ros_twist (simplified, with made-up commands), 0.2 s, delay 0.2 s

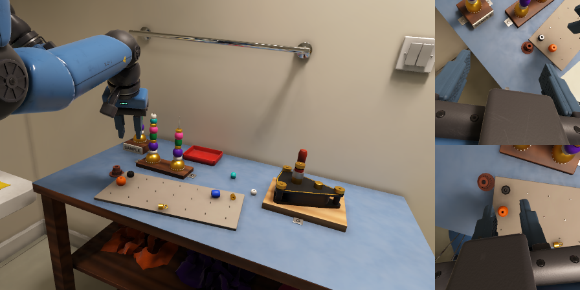R 463 -84 154, 32 18 -93, 49 -87 0, 33. L 464 120 239, 45 -45 -77, -70 -71 0, 94. Camera -67 -547 399, 86 35 -36, 41 -91 10

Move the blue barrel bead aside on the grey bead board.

right_twist: {linear: {x: -0.057, y: -0.059, z: -0.030}, angular: {x: -0.24, y: 0.30, z: 0.59}}
right_gripper: {position: 0.033}
left_twist: {linear: {x: 0.000, y: 0.000, z: 0.000}, angular: {x: 0.00, y: 0.00, z: 0.00}}
left_gripper: {position: 0.094}
